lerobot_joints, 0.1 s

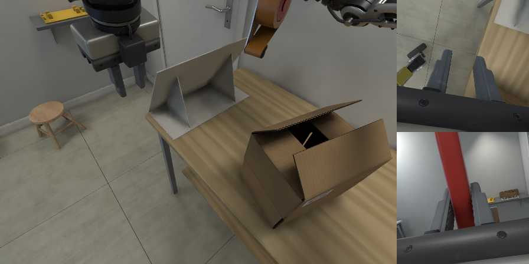R joints 108 39 -125 64 -111 -47 49, 680 -175 512, 59 73 34, 79 -61 -5, 22. L joints 104 34 -87 107 93 -102 -65, 430 130 343, 16 14 -98, 67 -74 0, 30. Torso joints 471. Base. Head 0 49. Camera 119 0 561, 66 0 -75, 0 -100 0
{"right_j1.pos": 107.8, "right_j2.pos": 38.9, "right_j3.pos": -125.1, "right_j4.pos": 64.2, "right_j5.pos": -111.2, "right_j6.pos": -47.3, "right_j7.pos": 49.3, "right_grip.pos": 20, "left_j1.pos": 104.4, "left_j2.pos": 33.6, "left_j3.pos": -87.4, "left_j4.pos": 106.7, "left_j5.pos": 93.5, "left_j6.pos": -101.8, "left_j7.pos": -65.2, "left_grip.pos": 27, "t1.pos": 470.7, "forward.pos": 0.0, "left.pos": 0.0, "turn_left.pos": 0.0, "pan.pos": 0.0, "tilt.pos": 48.7}

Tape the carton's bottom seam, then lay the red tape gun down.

{"right_j1.pos": 107.8, "right_j2.pos": 38.9, "right_j3.pos": -125.0, "right_j4.pos": 64.3, "right_j5.pos": -111.1, "right_j6.pos": -47.3, "right_j7.pos": 49.1, "right_grip.pos": 0, "left_j1.pos": 104.4, "left_j2.pos": 33.7, "left_j3.pos": -87.3, "left_j4.pos": 107.0, "left_j5.pos": 93.4, "left_j6.pos": -101.7, "left_j7.pos": -65.1, "left_grip.pos": 27, "t1.pos": 470.8, "forward.pos": -3.3, "left.pos": -0.3, "turn_left.pos": -7.0, "pan.pos": 0.0, "tilt.pos": 48.6}
